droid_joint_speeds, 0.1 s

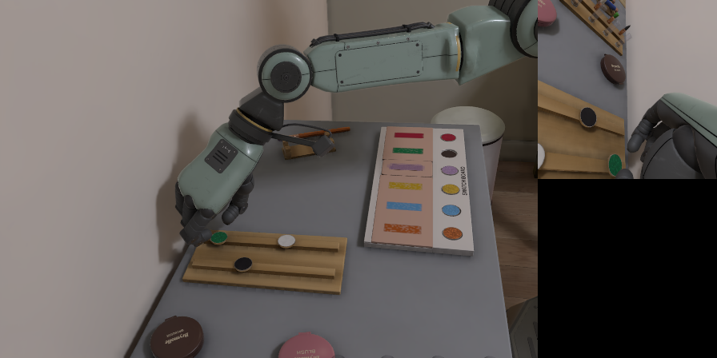R joints -16 39 52 15 -51 -54, 797 244 35, 29 -18 -94, 53 85 0, 13, tips 23 33 129, 23 79 131, 8 52 89, -13 48 79. Torso joints 672. Base. Camera 546 811 548, 21 -79 -58, -98 -19 -11

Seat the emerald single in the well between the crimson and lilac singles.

[0.00, 0.03, -0.19, 0.03, 0.16, -0.05, 0.88, 0.000, 0.000, 0.000, 0.000, 0.000, 0.000, 0.000, 0.000, 0.000, 0.000, 0.000, 0.000, 0.000, 0.000, 0.000, 0.00]
